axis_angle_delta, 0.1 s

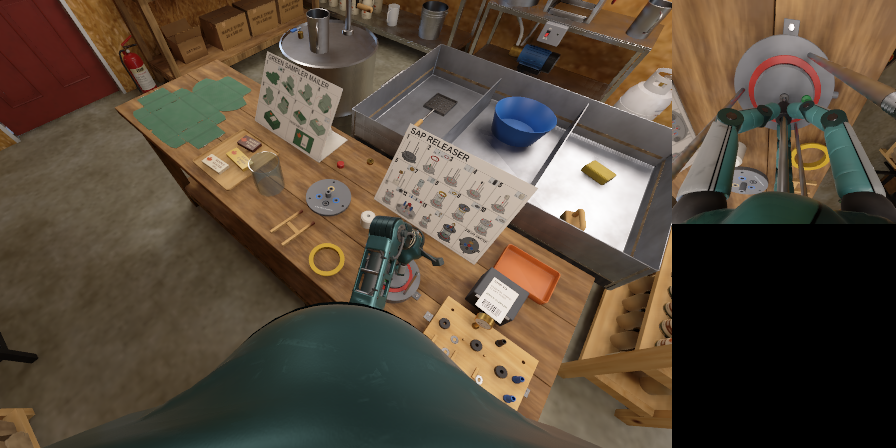R 450 -171 108, 0 -2 -100, -44 90 -2, 13, tips 0 -14 152, 11 7 152, -15 9 152. Base. Head 1 57. Camera 100 2 862, 54 1 -84, 3 -100 0

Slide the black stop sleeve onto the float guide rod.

position: 0.0 0.0 -0.4; rotation: -1.00 0.00 -0.07 0.4; gripper: 0.0; thumb: -0.1 0.9 -0.5; index: -1.3 -0.5 -0.7; middle: 1.4 -0.9 -0.8
base: 0.0 0.0 0.0
